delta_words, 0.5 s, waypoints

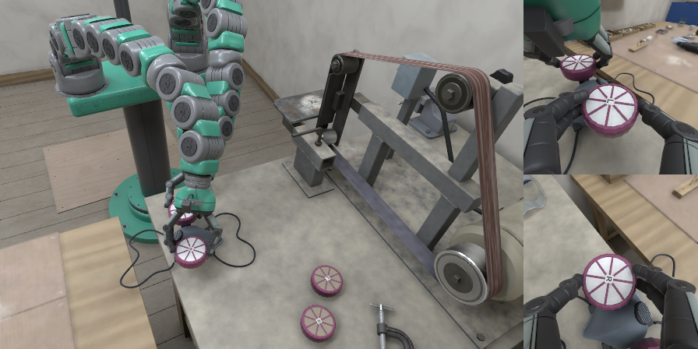R -108 720 477, -7 81 -58, -99 -1 11, 69, tips 0 -46 145, 12 38 146, -12 41 146. L -143 725 602, -26 45 -85, -95 3 31, 67, tips 0 44 145, 12 -37 145, -12 -43 146. Camera 1610, 6 70 71, 100 -8 0

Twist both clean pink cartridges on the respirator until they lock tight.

R down 6 away 2 tipaway 1 cw 15 tipright 1 close 14t500533493i500477496m500473495 L left 4 down 6 near 2 tipaway 1 cw 13 tipleft 1 close 15t500472495i500523497m500530495
